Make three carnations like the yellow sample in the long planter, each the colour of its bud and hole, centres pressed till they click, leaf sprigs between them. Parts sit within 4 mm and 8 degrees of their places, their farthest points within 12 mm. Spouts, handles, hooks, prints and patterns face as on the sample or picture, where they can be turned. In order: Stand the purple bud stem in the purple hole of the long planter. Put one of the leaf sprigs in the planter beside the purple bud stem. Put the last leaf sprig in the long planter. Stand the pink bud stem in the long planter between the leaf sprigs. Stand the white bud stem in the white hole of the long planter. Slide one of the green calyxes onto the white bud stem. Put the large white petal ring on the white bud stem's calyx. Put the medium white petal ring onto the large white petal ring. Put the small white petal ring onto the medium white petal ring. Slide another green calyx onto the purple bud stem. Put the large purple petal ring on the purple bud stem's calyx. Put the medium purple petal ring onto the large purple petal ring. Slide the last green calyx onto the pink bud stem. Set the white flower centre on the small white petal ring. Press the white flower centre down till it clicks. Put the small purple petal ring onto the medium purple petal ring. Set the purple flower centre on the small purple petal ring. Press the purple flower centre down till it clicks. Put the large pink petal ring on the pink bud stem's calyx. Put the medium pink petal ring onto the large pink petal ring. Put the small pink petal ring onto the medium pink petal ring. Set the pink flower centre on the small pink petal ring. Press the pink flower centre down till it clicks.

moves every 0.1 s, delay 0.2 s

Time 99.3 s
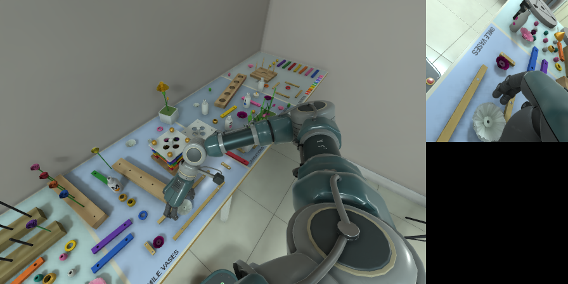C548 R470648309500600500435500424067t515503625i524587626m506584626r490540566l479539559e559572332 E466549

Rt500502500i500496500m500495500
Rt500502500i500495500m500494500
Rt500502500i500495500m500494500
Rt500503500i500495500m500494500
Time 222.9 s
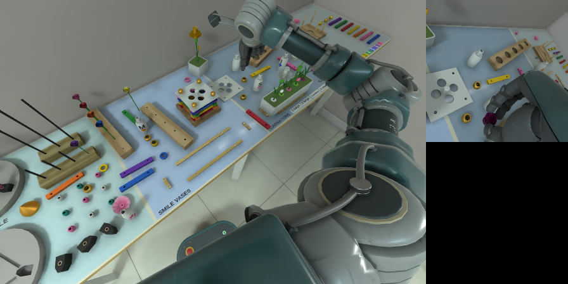C559 R532595391500600499530501595013t515532625i524560627m507558625r490541562l479540556e587564315 E474560

R550489521
R550490520
R550492518
R551493516
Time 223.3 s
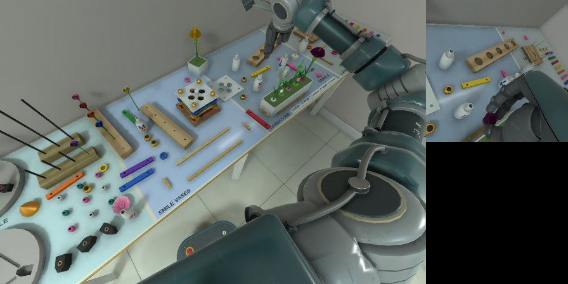C559 R552591399500600500530500595013t515532625i524560627m507558625r490541562l479540556e593560310 E474560

R552493515
R552494514e504493497
R552496514e502495498
R553498512e500496501
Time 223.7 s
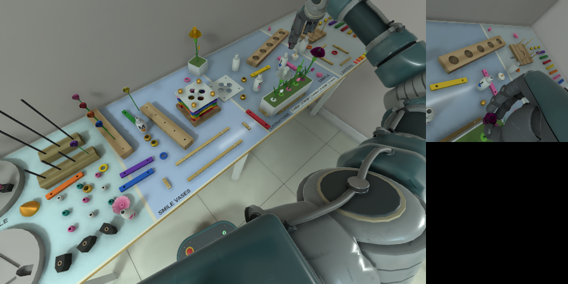C559 R574588407500600499530501596013t515532625i524560627m507558625r490541562l479540556e596556307 E474560

R553501510
R549503508
R529504504
R508503500
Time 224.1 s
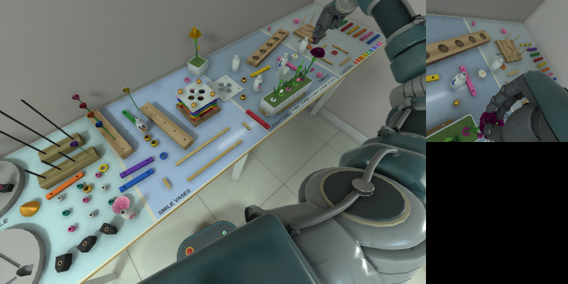C559 R598588412500600500530500595013t515532625i524560627m507558625r490541562l479540556e596556308 E474560

hold
R499499498
hold
hold
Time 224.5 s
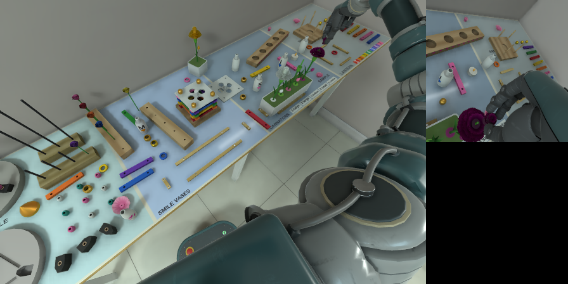C559 R603589413500600500530500595013t515532625i524560627m507558625r490541562l479540556e596556308 E474560

hold
hold
R498499497
R497498497
hold
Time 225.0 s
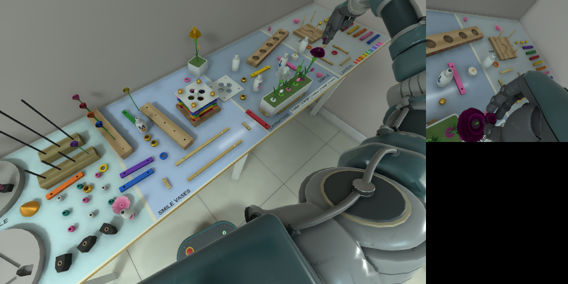C559 R603590413500600500530500595013t515532625i524560627m507558625r490541562l479540556e596556308 E474560

hold
hold
R499504497504501503500
R499508496507501506500
R500509496505500504500
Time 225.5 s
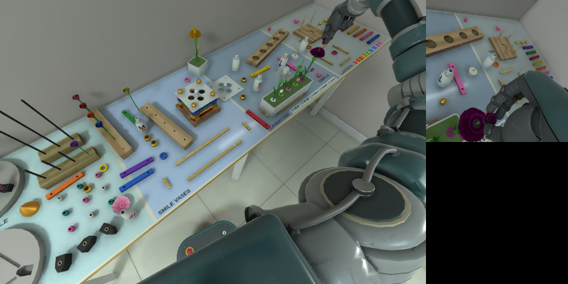C559 R602589413500600501530499595013t515532625i524560627m507558625r490541562l479540556e597556306 E474560

R499509498
R498509499
R499508499
R500504498
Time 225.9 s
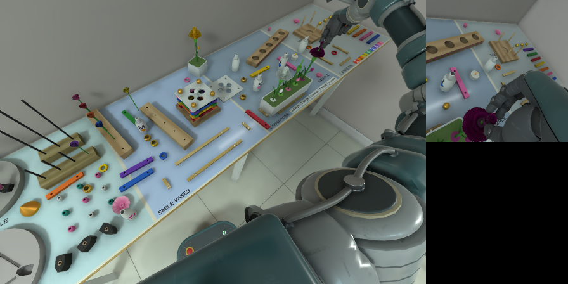C559 R602594413495600506530495595013t515532625i524560627m507558625r490541562l479540556e599555303 E474560

hold
hold
hold
R499500499t500504499i500496499
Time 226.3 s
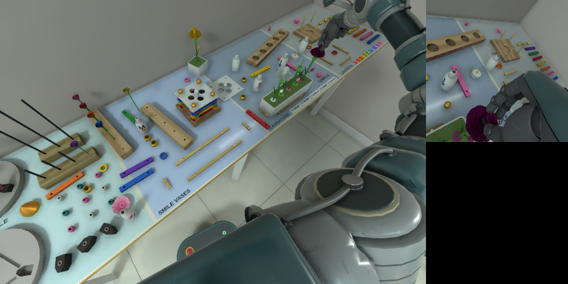C559 R602596413495600506530495595013t515532625i524560627m507558625r490541562l479540556e599555303 E474560

Rt500501500i500499500m500499500
R499500498t500499500i500501500m500501500
Rt500499500i499501500m500502500
R499499498t500498500i499502500m500503500
R499497498t500497500i500503500m500503500
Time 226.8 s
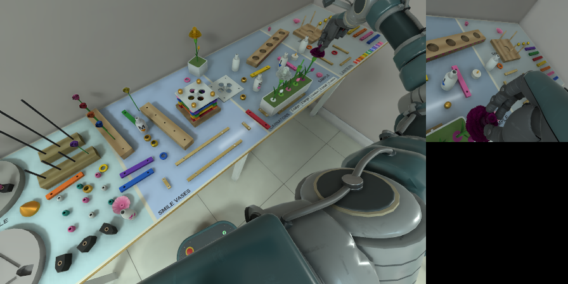C559 R602596413495600506530495595014t515530625i524561627m507559625r490541562l479540556e599555303 E474560

R497491499497500497500t501496500i500504500m500504500
R496485500494500495500t501499500i500505499r500500502l500500501
R496488500495500496500i500502499l500500502
Rt500502499i500500499
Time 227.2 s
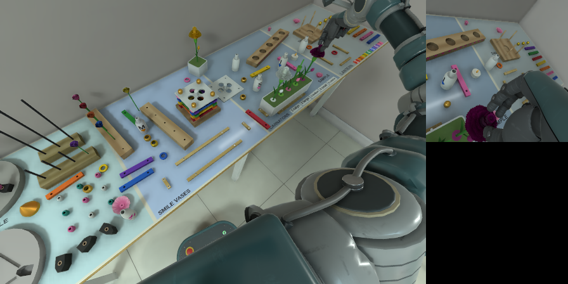C559 R601594413498600503530498595022t515527625i524564627m507563625r490541562l479540556e597556306 E474560

Rr500500502l500500502
Ri500499500
Ri500499500
Rr500499501l501499501
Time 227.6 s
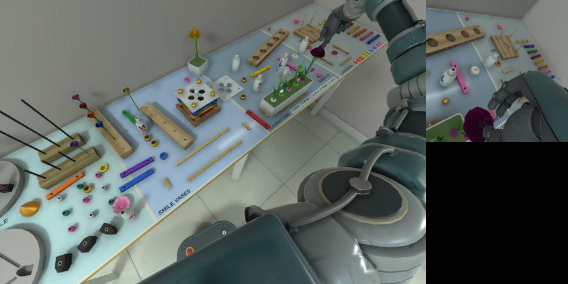C559 R601592413500600500530500595021t515529624i524565626m507564625r490541564l478540558e596556307 E474560

Rt500504500i500494500m500495500r500499501
hold
R499499498i500494500m500494500
Rt500504500i500493499m500494499
Ri500494500m500494500
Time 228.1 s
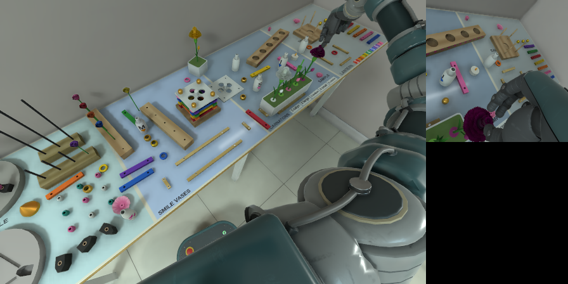C559 R601592413500600500530500595012t515533624i524559626m507559626r490540566l479539559e596556307 E474560

Rt500504500i500494500m500495500
Rt500504500i500495500m500495500
Rt499504500
Rt499504500
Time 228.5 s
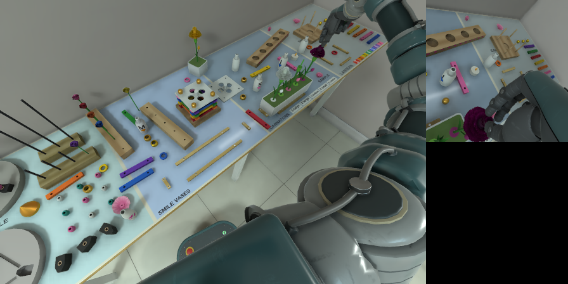C559 R601592413500600500530500595001t516537624i524552626m507553625r490540566l479539559e596556307 E474560

Rt500504500
R499500498t500504500
Rt501510497i498495498m499495498r500500499l500500499
R499500498t503524489i496488495m498488494r500500497l500500498
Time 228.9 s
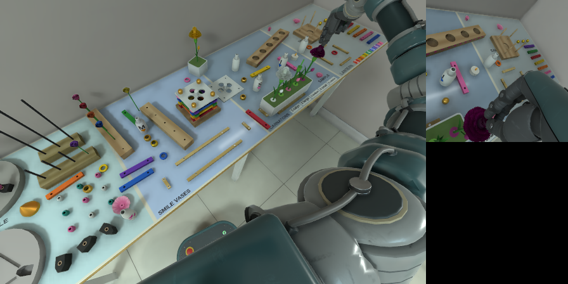C559 R601592413500600500530500595000t515540624i524551626m507551625r490540566l479539559e596556307 E474560

R499501498t504528486i496486493m498486492l501500497
R499504498t503519491i498490495m500491494r500500497
R500507498t502508497i499494498m502498499r500500497l501501497
R500508498t499498500i498499500m501502501r500500497
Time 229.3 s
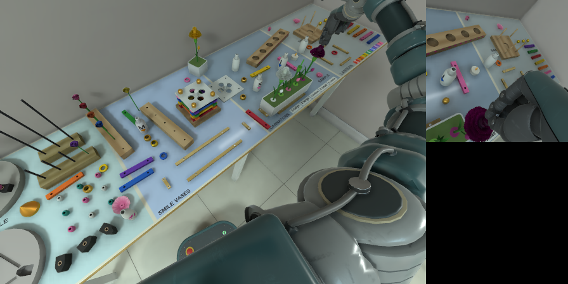C559 R601593413500600500530500595000t515546622i524549625m504546623r490540563l479539557e596557307 E474560

R500510499t499497501i498499500m501503502r500500497l500500498
R500512499499500500500t500512494i497490495m500495497r500501498l500501498
Rt503527485i495482491m499488492
R500507499t505535478i493478488m499484489r500501498
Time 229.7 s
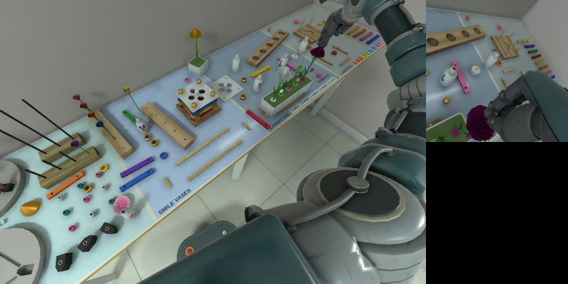C559 R601594414500600501530499595000t516546622i525552626m505547623r490540559l479540554e597557308 E474560

R500498499t505532479i492476488m498483489l500501498
R500493499i494474488r499501498
Ri493476488m498485490
R498494497t504528483i494481490m499489492r499501499
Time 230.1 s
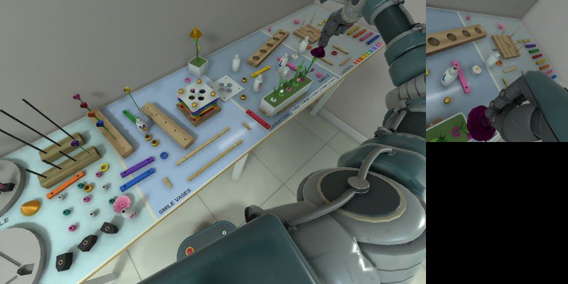C559 R601594413500600499530501595000t516549621i524550626m506544622r490541558l479541552e596557307 E474560

Rt505530480i494481489m499488491r500501499l500500499
R499498498t505532479i493480489m499487491
R499498498t505528482i495482490m499490492r500501500l500500501
R499496498t502509494i498497497m500502498r500498502l501498502
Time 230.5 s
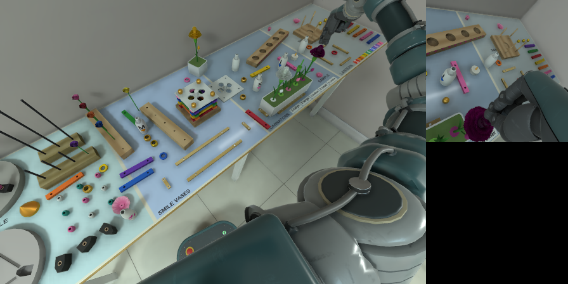C559 R601592413500600500530500595000t516549621i524550625m505544622r490542556l478542551e596557307 E474560

R499495498t500487503i500509500m501516503r500498507l501498505
Rt499478504i501512500m501517503r500498508l501498507
R499498499t498477504i501512500m501518504
Rt498484502i500508500r500500504
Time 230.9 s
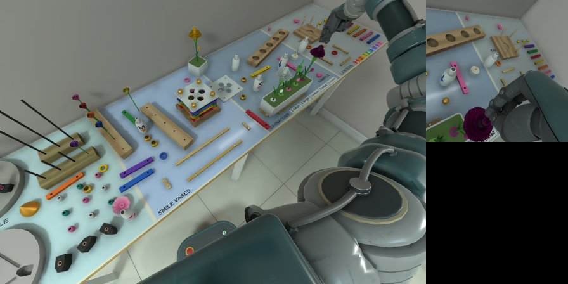C559 R601591413500600500530500595000t516544622i524558625m506554623r490540562l479539556e596556307 E474560

Rt500495501i499503500l500500502
hold
hold
hold
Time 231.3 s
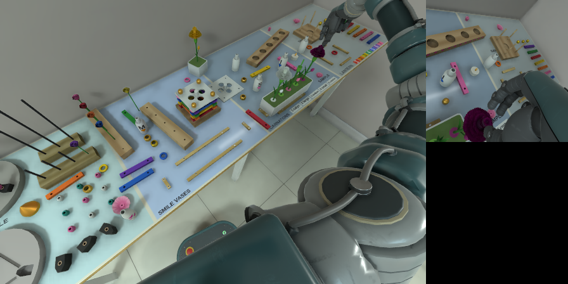C559 R601591413500600500530500595022t515528625i524565625m506566625r490540566l479539560e596557308 E474560

R501508499
R502516500
R501512500
hold
hold
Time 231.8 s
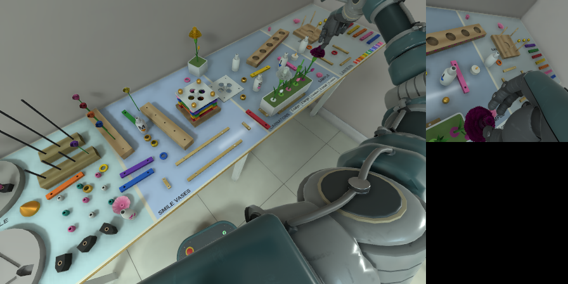C559 R602596413500600499530501595022t515528625i524565625m506566625r490540566l479539560e595558308 E474560

hold
hold
hold
R499501499t500507500i500496500m500495500
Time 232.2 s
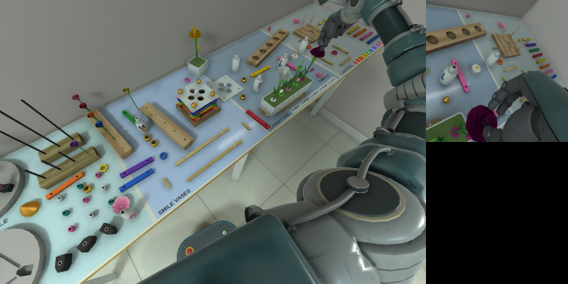C559 R602596413500600500530500595022t515528625i524565625m506566625r490540566l479539560e595558308 E474560

R499502499
Rt500507500i500495500m500495500
R499499498t500501499i499500500m500495500
Ri500500499m500495500
R499498498t500504499i500498500m500499500
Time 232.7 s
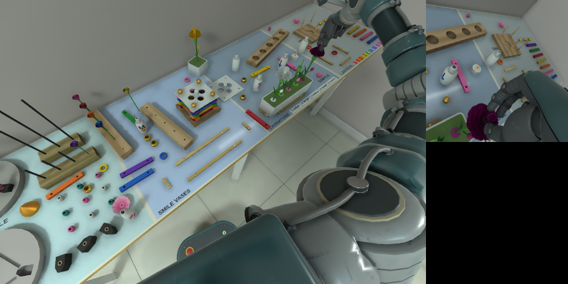C559 R602596414500600500530500595014t515533625i524562626m506561625r490540566l479539560e595558308 E474560

R499496498t501509498i500496499m500500499r500500498l500500498
R499493498r500500497
Rt500507498m500498498l501500497
Rr500500497
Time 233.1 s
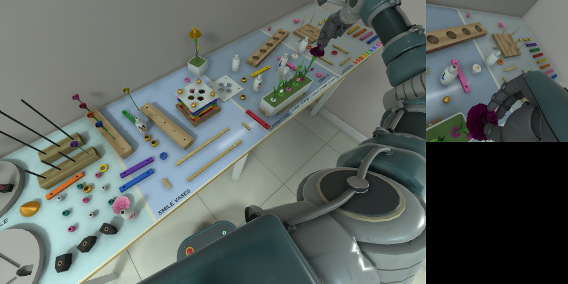C559 R601595414500600500530500595013t515534625i524562626m506560625r490540565l478539558e595558308 E474560

R500499498m500498499l501501498
hold
Rt501506499r500501498l500501499
hold
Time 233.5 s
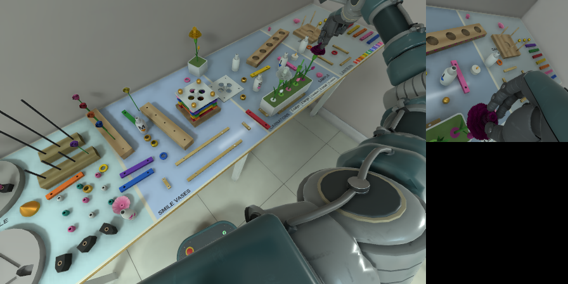C559 R601595414500600500530500595012t515534624i524562625m506560625r490540561l479540556e595558308 E474560

R499500498500499500500
R498502497500497500500
R498503497500496500500
hold
hold
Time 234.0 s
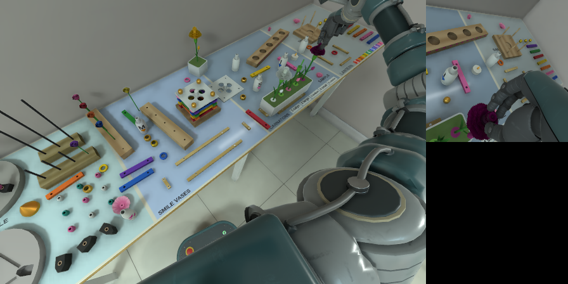C559 R601596413500600500527500596012t515534625i524562625m506560625r490541561l479540555e596558307 E474560

hold
R499500498t501503500i500498500m500499500
R499501498t500500499i500499500m500499500
R499500498t500499500i500501500m500501500
R499498498t500498500i500502500m500502500
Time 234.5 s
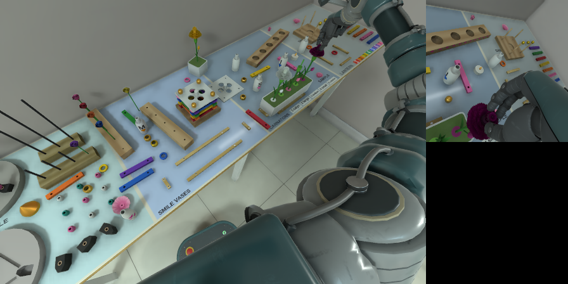C559 R601596413500600500526500596014t515533625i524563626m506560625r490541561l479540555e596558307 E474560

R499496498t500498500i500503500m500503500
R499493498t500497500i500503500m500503500
R499484498t500491500i500508500m500508500r500500502l500500502
R496476497501499500500t500487500i500512500m500513500r500499503l500499502
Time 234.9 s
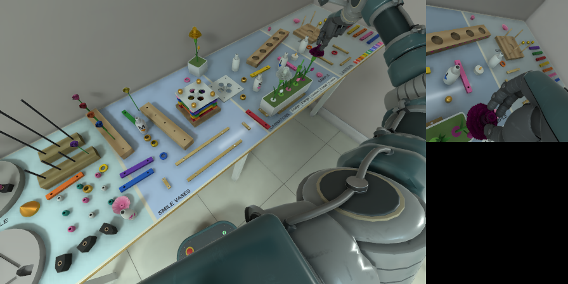C559 R601594413500600499526501596020t514530625i524566626m507564625r490541561l479540555e596557307 E474560

R478476494500493500500t500484500i499516500m500517500r500499504l500499503
R460480490500488500500t501483499i499517499m500518500
R449488487500485500500t501482499i500518499m500518500r500500502l500500502
R447495485500484500500t500482500i500517500m500517500
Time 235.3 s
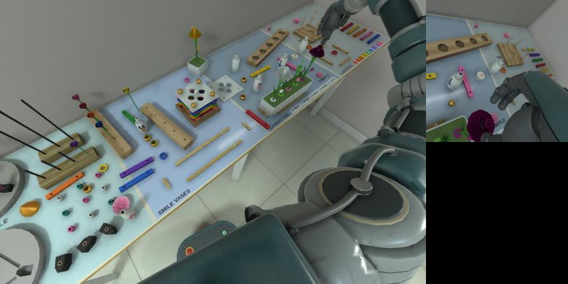C559 R592586412500600500517500599052t515514625i524582626m507581625r490540564l479539558e596556307 E474560

R447499483500484500500t500488500i500510500m500510500r500500501
R448500482500484500500i500503500
R448501481500484501500e501497500
R448503480500484501500e500500500
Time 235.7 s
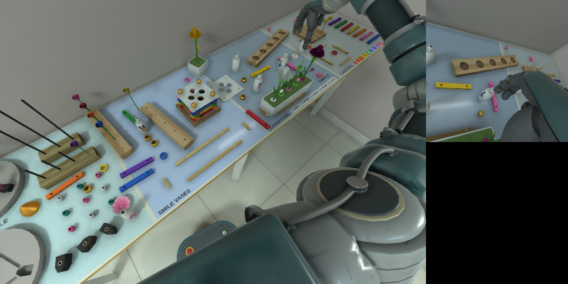C559 R569585405501600500493500600085t515497625i524598625m507596625r490540566l478539559e598556305 E474560

R449504478500485501500e499503501
R450506477500485501500
R450506476500484500500
R451507475500484500500
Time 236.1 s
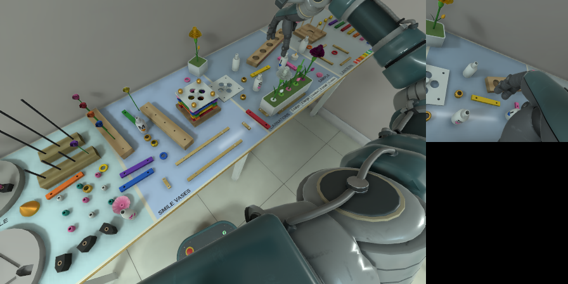C559 R547587397500600500470500595084t515497625i524597625m507596625r490540566l478539559e598556305 E474560

R452508474499484500500
R453509472499485500500
R453509471500485501500
R454509471500484501500
